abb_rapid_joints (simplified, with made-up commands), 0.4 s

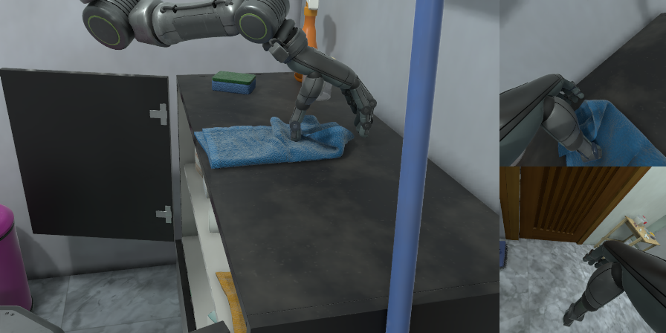R joints 20 36 83 34 -66 2, 687 -495 870, 0 0 -100, 100 0 0, 114, tips 18 -13 147, 25 124 148, 5 125 149, -15 125 145, -33 123 122. L joints 9 29 94 3 -67 40, 624 519 826, 10 6 -99, -84 -53 -12, 107, tips 18 12 145, 25 -113 149, 5 -112 148, -15 -113 145, -33 -114 127. Torso joints 833. Camera 856 -268 1162, -40 79 -46, 88 47 4
T_ROB_R: MoveAbsJ [20.1,35.7,83.0,34.3,-66.4,2.0], v10, fine, tool0;
T_ROB_R: g_MoveTo 114.2;
T_ROB_R: Set_thumb [17.7,-12.6,147.0];
T_ROB_R: Set_index [25.1,124.1,148.4];
T_ROB_R: Set_middle [4.7,124.6,149.1];
T_ROB_R: Set_ring [-14.9,125.1,144.7];
T_ROB_R: Set_little [-33.4,122.9,122.4];
T_ROB_L: MoveAbsJ [8.9,29.1,94.4,2.5,-67.3,40.0], v10, fine, tool0;
T_ROB_L: g_MoveTo 106.5;
T_ROB_L: Set_thumb [18.3,12.0,145.2];
T_ROB_L: Set_index [25.0,-112.6,149.0];
T_ROB_L: Set_middle [5.0,-112.2,148.5];
T_ROB_L: Set_ring [-15.2,-113.1,145.0];
T_ROB_L: Set_little [-32.9,-114.3,126.8];
Set_torso [832.9];

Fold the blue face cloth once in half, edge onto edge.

T_ROB_R: MoveAbsJ [20.1,35.6,82.9,34.3,-66.4,2.0], v10, fine, tool0;
T_ROB_L: MoveAbsJ [9.2,29.1,93.7,2.4,-66.7,40.0], v10, fine, tool0;
T_ROB_L: g_MoveTo 96.2;
T_ROB_L: Set_thumb [18.1,0.7,147.1];
T_ROB_L: Set_index [25.0,-112.8,149.0];
T_ROB_L: Set_middle [5.0,-113.1,149.5];
T_ROB_L: Set_ring [-15.1,-113.4,145.0];
T_ROB_L: Set_little [-32.7,-113.6,127.3];
